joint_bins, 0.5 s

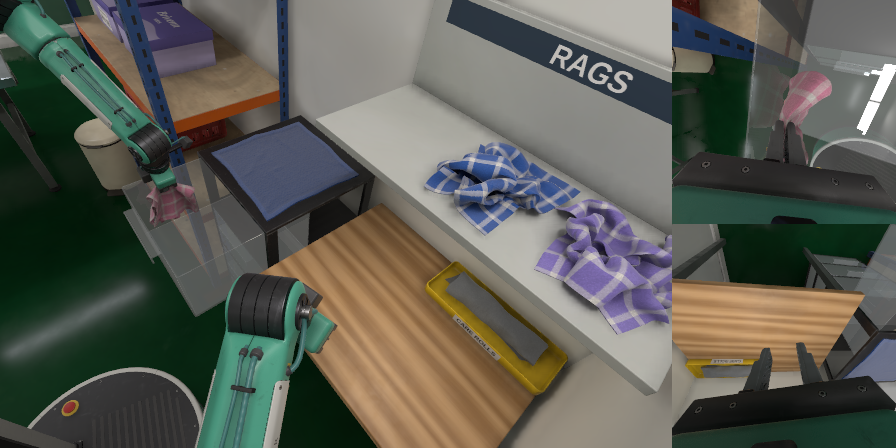R joints 39 34 -50 113 42 -87 26, 578 -123 1027, 37 21 -90, -50 87 0, 34. L joints 66 70 -115 110 51 -69 -108, 383 485 852, -6 34 -94, 24 -91 -34, 3. Torso joints 801. Base. Camera 464 -350 1575, 34 56 -76, 90 -42 9

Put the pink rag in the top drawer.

128 128 128 128 128 128 128 78 126 127 128 126 127 130 128 0 128 128 128 128
